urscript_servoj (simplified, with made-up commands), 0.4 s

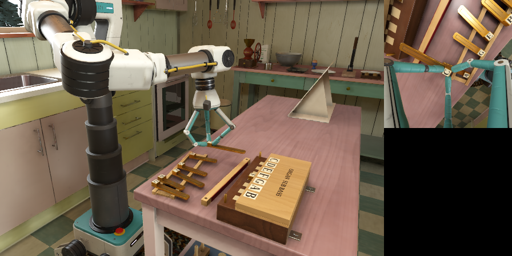R joints 67 29 -79 99 -118 90 72, 489 -23 52, 12 -1 -99, -99 7 -12, 18, tips 0 -16 165, 13 8 165, -13 8 165. Torso joints 410. Base. Camera 804 -779 438, -42 84 -35, 89 45 1
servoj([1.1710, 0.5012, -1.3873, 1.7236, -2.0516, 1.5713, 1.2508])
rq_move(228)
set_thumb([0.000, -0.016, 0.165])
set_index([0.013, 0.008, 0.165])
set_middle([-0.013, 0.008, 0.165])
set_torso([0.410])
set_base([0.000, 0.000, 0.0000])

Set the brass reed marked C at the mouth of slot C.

servoj([1.1610, 0.4375, -1.3924, 1.5685, -2.0648, 1.5194, 1.1603])
rq_move(250)
set_thumb([0.000, -0.009, 0.161])
set_index([0.005, 0.003, 0.161])
set_middle([-0.005, 0.003, 0.161])
set_base([0.000, 0.000, -0.0002])
